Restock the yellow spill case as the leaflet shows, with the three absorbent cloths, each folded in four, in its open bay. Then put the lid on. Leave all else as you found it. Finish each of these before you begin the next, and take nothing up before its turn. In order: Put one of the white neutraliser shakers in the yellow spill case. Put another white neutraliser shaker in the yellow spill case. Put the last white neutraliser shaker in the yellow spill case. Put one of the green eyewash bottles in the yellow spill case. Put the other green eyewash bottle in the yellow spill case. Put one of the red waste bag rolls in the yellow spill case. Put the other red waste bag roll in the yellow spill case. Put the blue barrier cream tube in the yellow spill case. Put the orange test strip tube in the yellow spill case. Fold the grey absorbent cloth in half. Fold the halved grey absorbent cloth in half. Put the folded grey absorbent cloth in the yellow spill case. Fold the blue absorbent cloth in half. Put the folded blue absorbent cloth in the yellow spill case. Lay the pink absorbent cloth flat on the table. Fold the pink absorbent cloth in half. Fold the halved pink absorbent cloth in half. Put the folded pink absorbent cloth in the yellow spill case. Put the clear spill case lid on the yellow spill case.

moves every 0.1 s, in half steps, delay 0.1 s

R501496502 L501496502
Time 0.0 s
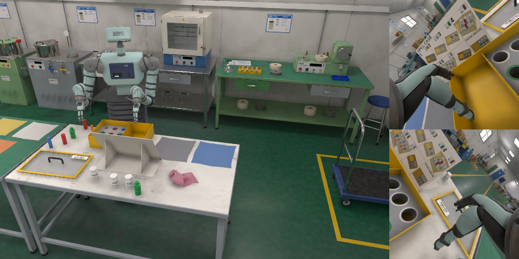C529 R300745726500600500511500401081t513490603i518589604m503590605e280750799 L392755740500600500489500599081t513510603i518411604m503411605e407754820

B500503504
B500511514
B500522528
B499532541
L515500504 B499541552
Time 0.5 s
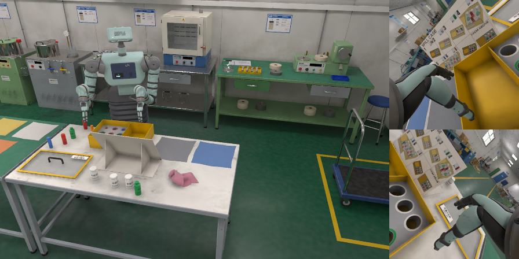C529 R316745723501600501519500402081t513490603i518589604m503590605e292750794 L407754744501600500481500598081t513510603i518411604m503411605e417754826

R512494506 B498548561
B497553568
B497556572
B497556573
B497555570
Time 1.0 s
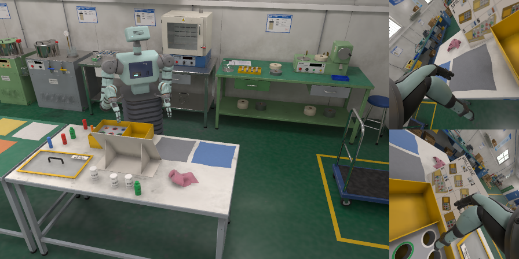C529 R376745723500600501543501410081t513490603i518589604m503590605e333750786 L459755768500600500457500590081t513510603i518411604m503411605e445754848

B498551565
B498544557
B499537548
B499528536
B500517522
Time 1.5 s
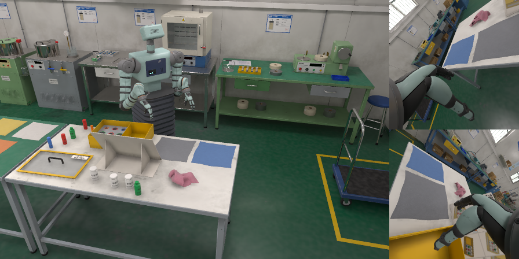C529 R422744735499600500561500421081t513490603i518589604m503590605e366750787 L494755795500600500439500579081t513510603i518411604m503411605e463754871

B500507509
B503502503
B508502504
B515505509
B521508513
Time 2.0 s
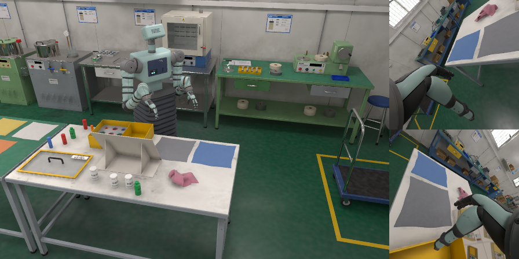C529 R428744734501600500563500423081t513490603i518589604m503590605e373750784 L498754796501600500437500577081t513510603i518411604m503411605e467754871

B526511517
B531514520
B536516523
B541517527
B546519530
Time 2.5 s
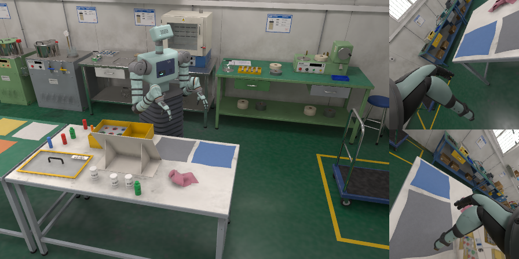C529 R457744726500600500570500428081t513490603i518589604m503590605e397750772 L521754795500600500430500572081t513510603i518411604m503411605e484754866

B550521532
B553523534
B556524537
B559526539
B562527540
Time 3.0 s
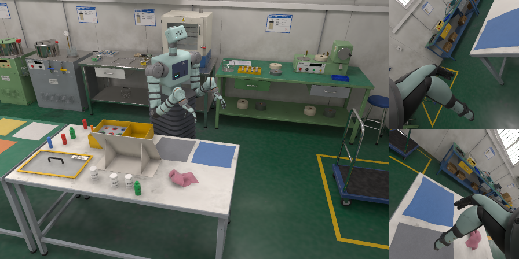C529 R504745719500600500579500438081t513490603i518589604m503590605e438750756 L559755795500600500421500562081t513510603i518411604m503411605e511754861

B564527541
B564528542
B564529542
B565529543
B565528543
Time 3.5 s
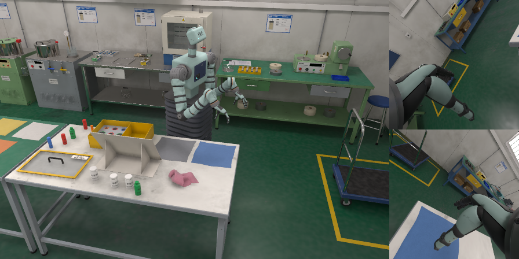C529 R561745718500600500588500452081t513490603i518589604m503590605e490750744 L603755802500600500412500548081t513510603i518411604m503411605e545754860

B564528542
B562527540
B560526539
B558525538
B555524536
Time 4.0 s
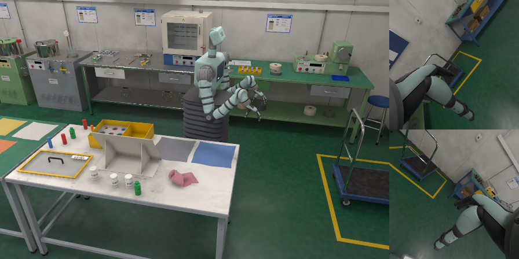C529 R615745727500600500594501466081t513490603i518589604m503590605e540750741 L643755816500600500406500534081t513510603i518411604m503411605e576754864

B552522533
B548520531
B543519528
B539517525
B534514522
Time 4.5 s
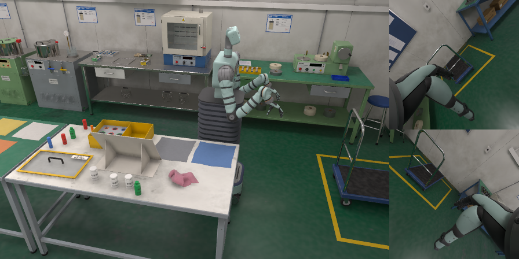C529 R654745739499600500597501478081t513490603i518589604m503590605e578750744 L671755831500600500403500523081t513510603i518411604m503411605e600754871

B529512519
B523510515
B517507511
B511504508
B506502504
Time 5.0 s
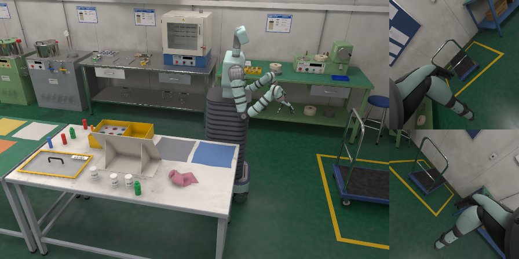C529 R672745746499600500599501483081t513490603i518589604m503590605e595750747 L684755839500600500401500517081t513510603i518411604m503411605e610754875

hold
hold
hold
hold
hold
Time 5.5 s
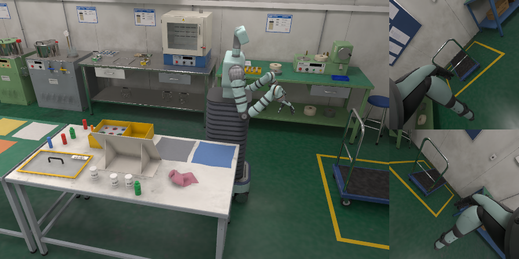C529 R671744746500600500599500483081t513490603i518589604m503590605e596750747 L683755839500600500401500517081t513510603i518411604m503411605e610754875

hold
B503500497
B508500492
B514500487
B519501481
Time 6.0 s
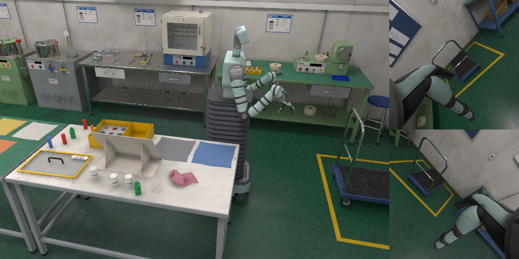C529 R672744743500600500598500481081t513490603i518589604m503590605e597750746 L686754836500600500402500519081t513510603i518411604m503411605e615754873

B524501476
B529500471
B534500467
B538501462
B542500458
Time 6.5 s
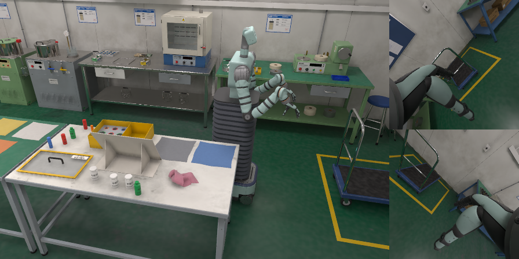C529 R679744730500600500595500469081t513490603i518589604m503590605e604750742 L703754821500600500405500531081t513510603i518411604m503411605e636754866

B546500453
B551500449
B555499446
B558499443
B561499439
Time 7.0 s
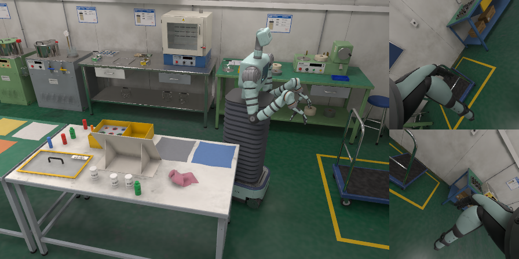C529 R685744706500600500587500451081t513490603i518589604m503590605e614750733 L728755790500600500413500549081t513510603i518411604m503411605e671754848

B564499436
B566499434
B568499432
B569498431
B571498430
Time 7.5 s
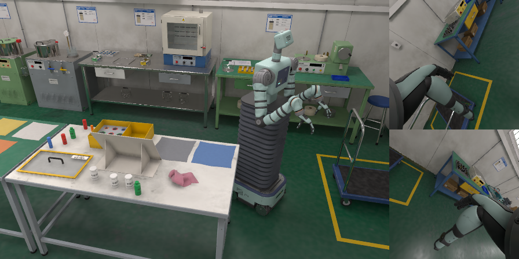C529 R686744675500600500572500430081t513490603i518589604m503590605e624750719 L749755745500600500428500570081t513510603i518411604m503411605e708754815

B572498428
B572498427
B572498428
B572498429
B572498429
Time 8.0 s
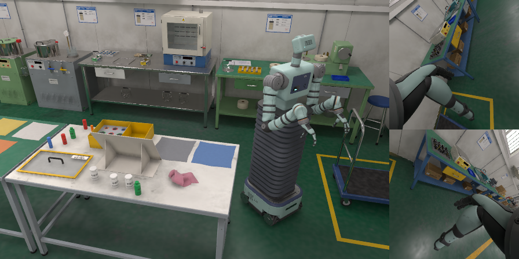C529 R678744641500600500549500413081t513490603i518589604m503590605e630750701 L757755691500600500451500587081t513510603i518411604m503411605e738754770

B571499430
B569499431
B567498433
B565498435
B562499438
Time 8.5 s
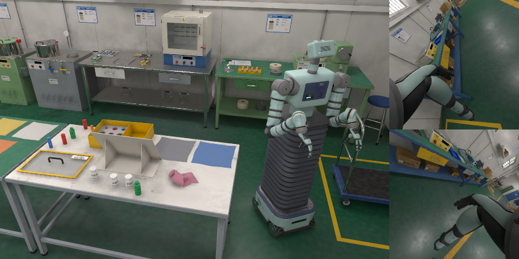C529 R662745613500600500525500403081t513490603i518589604m503590605e631750683 L752755640500600500475500597081t513510603i518411604m503411605e754754721

B559499441
B556499444
B552500448
B549500451
B545500455
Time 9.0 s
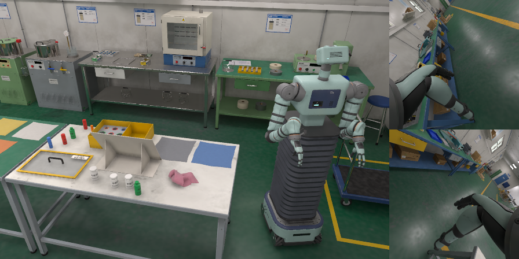C529 R643745594500600500504500400081t513490603i518589604m503590605e629750669 L737755601500600500496500600081t513510603i518411604m503411605e757754680

B541500460
B536500464
B531500469
B526501474
B521501479
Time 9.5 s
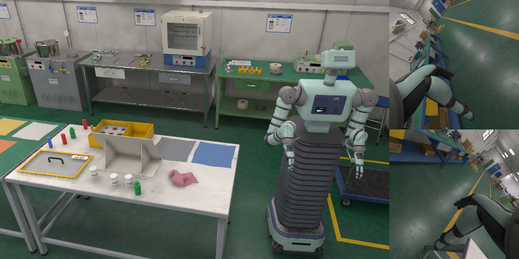C529 R630745584500600501490501400081t513490603i518589604m503590605e626750660 L724755579500600500510500600081t513510603i518411604m503411605e754754655

B516500483
B511500489
B506500494
B504500498
B508500500
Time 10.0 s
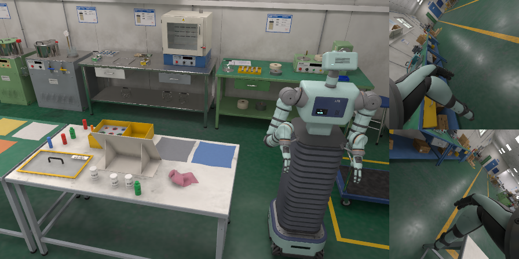C529 R626745581500600500486500401081t513490603i518589604m503590605e625750658 L719755573500600500514500599081t513510603i518411604m503411605e753754647

B515501500
B524501499
B533500499
B540500499
B546501498
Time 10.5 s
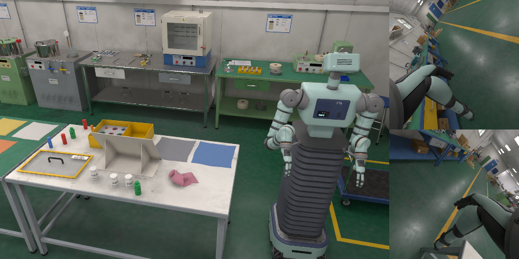C529 R624744567500600500486500401081t513490603i518589604m503590605e623750643 L718754558500600500514500599081t513510603i518411604m503411605e751754632

B552501498
B558501498
B562501497
B565501497
B567501498
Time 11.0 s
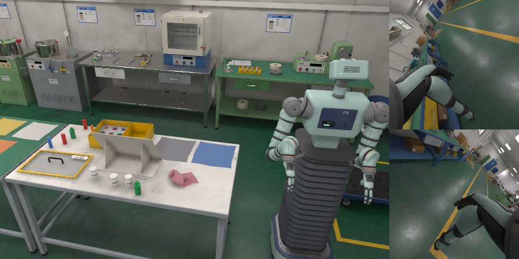C529 R619744536500600500485500401081t513490603i518589604m503590605e619750611 L713754526500600500515500599081t513510603i518411604m503411605e747754599

B568501498
B567501497
B566501497
B565501497
B562501498
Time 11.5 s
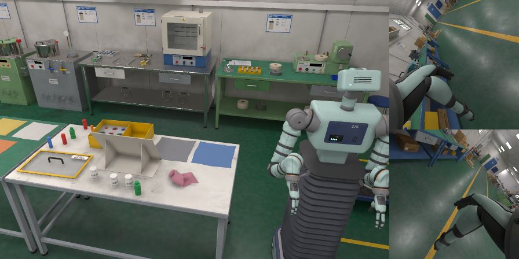C529 R613745499500600500484500401081t513490603i518589604m503590605e614750575 L706755488500600500516500599081t513510603i518411604m503411605e741754562

B557501498
B551501498
B546501498
B539500498
B532500499
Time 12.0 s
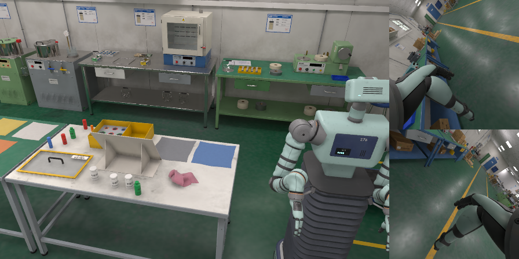C529 R608745472500600501483501401081t513490603i518589604m503590605e609750549 L702755461500600500517500599081t513510603i518411604m503411605e737754535

B524500499
B516500499
B508500500
B504501498
B506501492
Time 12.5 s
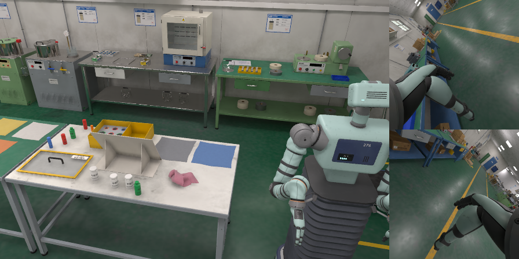C529 R607745465500600500483500401081t513490603i518589604m503590605e608750541 L700755453500600500517500599081t513510603i518411604m503411605e736754526

B512501484
B519501476
B526502469
B532502463
B537502456
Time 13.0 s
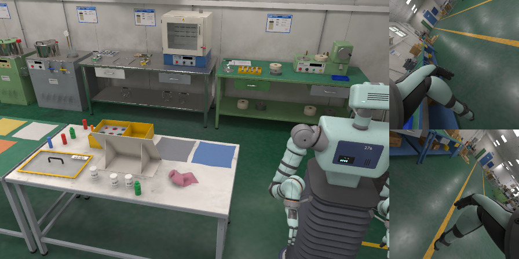C529 R597744462500600500473500404081t513490603i518589604m503590605e606750537 L688754441500600500527500596081t513510603i518411604m503411605e731754510

B541502449
B546502444
B551502439
B555502434
B558502429
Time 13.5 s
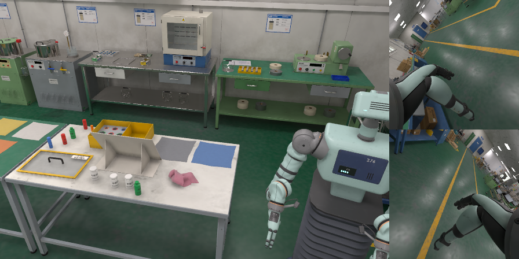C529 R574744460500600500452500412081t513490603i518589604m503590605e599750531 L659754418500600500548500588081t513510603i518411604m503411605e715754476

B561502426
B563502423
B565501421
B566501420
B567501419
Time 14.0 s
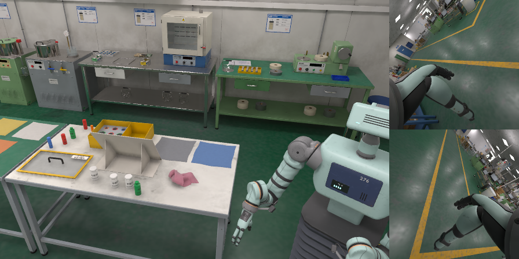C529 R543744463500600500428500430081t513490603i518589604m503590605e589750524 L612755399500600500572500570081t513510603i518411604m503411605e683754438

B567501419
B566502420
B566502421
B564502423
B561501426
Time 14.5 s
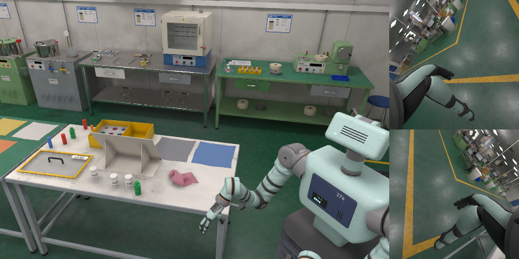C529 R514744477500600500410500455081t513490603i518589604m503590605e576750521 L559755395500600500590500545081t513510603i518411604m503411605e640754410

B558501429
B555502433
B552502437
B547502443
B542502449
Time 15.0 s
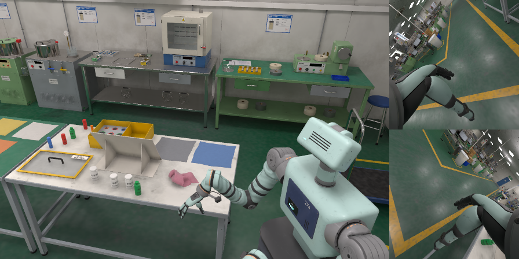C529 R494745495501600500402501479081t513490603i518589604m503590605e566750522 L517755404500600500598500520081t513510603i518411604m503411605e599754398

B537502455
B532502462
B526502469
B520501475
B514501482
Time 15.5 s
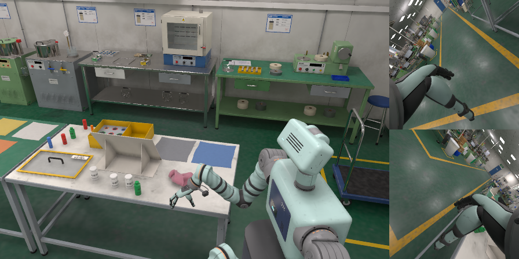C529 R485745507501600500400501493081t513490603i518589604m503590605e560750523 L496755413500600500600500507081t513510603i518411604m503411605e576754396

B508501491
hold
hold
hold
B503500499
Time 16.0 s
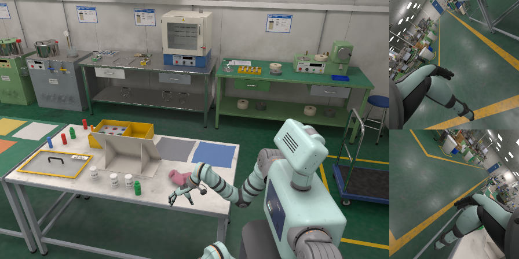C529 R485744508500600500400500495081t513490603i518589604m503590605e559750523 L494754415500600500600500505081t513510603i518411604m503411605e573754396

B509501496
B515502494
B522502492
B529502490
B535503487
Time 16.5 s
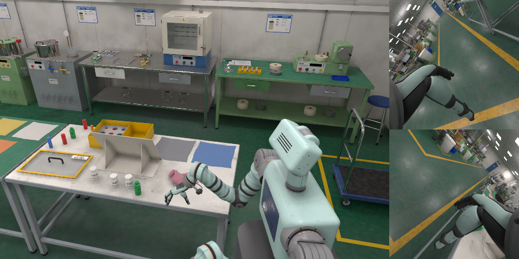C529 R477744510500600500400500498081t513490603i518589604m503590605e551750523 L484754416500600500600500502081t513510603i518411604m503411605e561754395

B540503485
B546503484
B551504482
B555504480
B559504478
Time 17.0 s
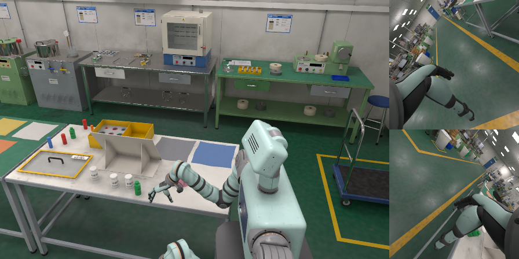C529 R455744514500600500400500504081t513490603i518589604m503590605e530750523 L455754420500600500600500496081t513510603i518411604m503411605e532754394

B563505477
B566505476
B568505475
B569505475
B569505475
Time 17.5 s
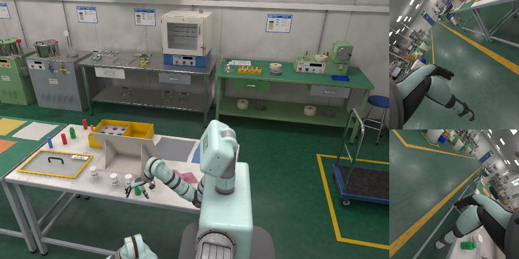C529 R425745523500600500401500514081t513490603i518589604m503590605e501750524 L416755429500600500599500486081t513510603i518411604m503411605e490754396

B569505475
B569505475
B568504475
B566504476
B564505477
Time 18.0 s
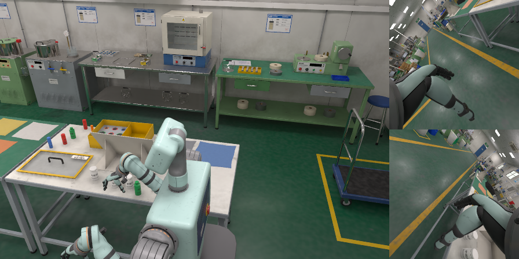C529 R395745535500600500403500523081t513490603i518589604m503590605e471750529 L377755443500600500597500477081t513510603i518411604m503411605e448754403

B560505478
B556504479
B552504481
B547504483
B542503485
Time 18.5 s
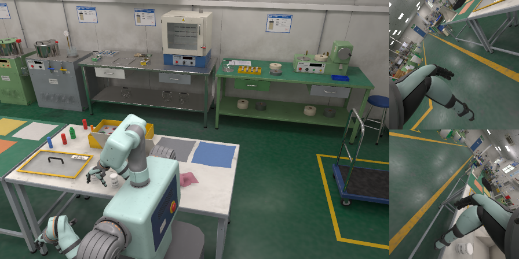C529 R372745547500600500405501531081t513490603i518589604m503590605e447750535 L347755456500600500595500469081t513510603i518411604m503411605e415754410

B536502487
B530502489
B524502491
B517502494
B510501497
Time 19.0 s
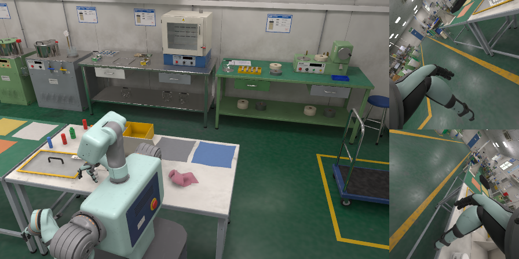C529 R360745554501600500406501534081t513490603i518589604m503590605e435750538 L332755464500600500594500466081t513510603i518411604m503411605e398754416

B504501498
B502502495
B504504489
B508507482
B512511475
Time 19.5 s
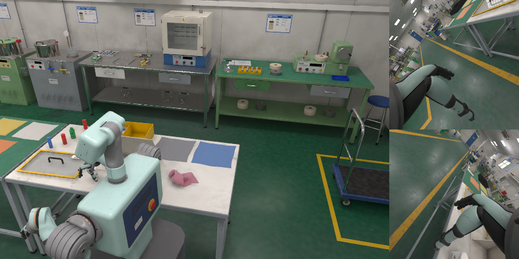C529 R362744555500600500407500538081t513490603i518589604m503590605e435750538 L330754467500600500593500462081t513510603i518411604m503411605e393754416

B516514467
B519516460
B522518454
B525520448
B528522443
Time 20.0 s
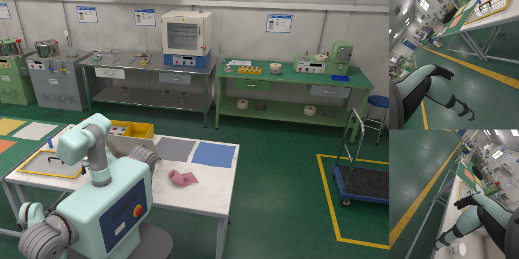C529 R364744561500600500415500552081t513490603i518589604m503590605e434750532 L319755479500600500585500448081t513510603i518411604m503411605e373754419

B531524438
B533526433
B535527429
B536528426
B538529423
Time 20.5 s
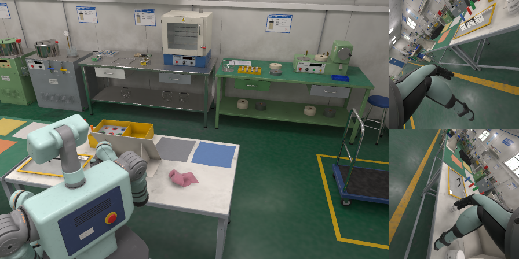C529 R371744570500600500431500573081t513490603i518589604m503590605e431750523 L306755502500600500569500427081t513510603i518411604m503411605e343754430

B539530421
B540531419
B540531419
B540531419
B540530419
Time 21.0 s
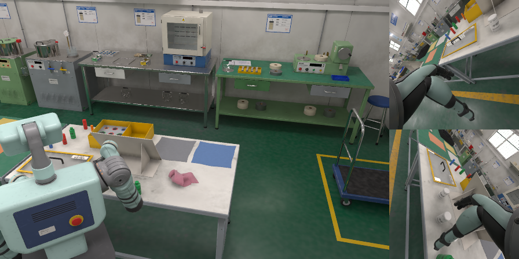C529 R382744577500600500457500590081t513490603i518589604m503590605e425750514 L299755533500600500543500410081t513510603i518411604m503411605e312754453

B540530420
B539530422
B537529425
B535527428
B533526432
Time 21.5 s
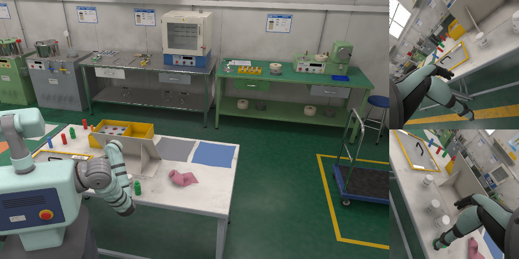C529 R394745581500600500486500599081t513490603i518589604m503590605e417750508 L302755563500600500514500401081t513510603i518411604m503411605e291754482

B532525436
B529523441
B526520446
B523518452
B520517458
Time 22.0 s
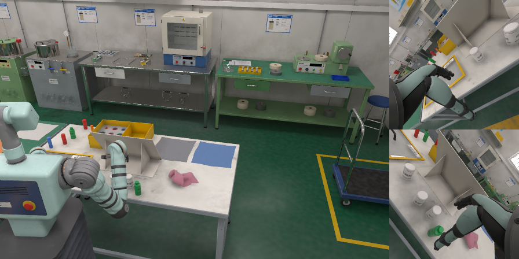C529 R404745581500600500508500600081t513490603i518589604m503590605e410750505 L310755584500600500492500400081t513510603i518411604m503411605e281754508

B517514465
B513511472
B510508479
B507506486
B503503494
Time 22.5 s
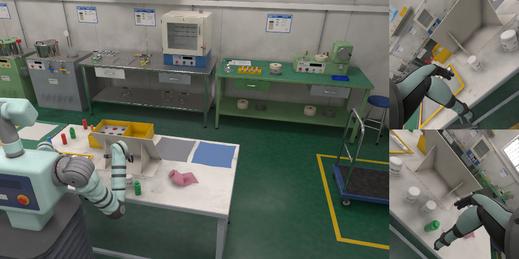C529 R408745580500600500518500598081t513490603i518589604m503590605e406750504 L315755593500600500482500402081t513510603i518411604m503411605e279754520

hold
hold
hold
hold
hold
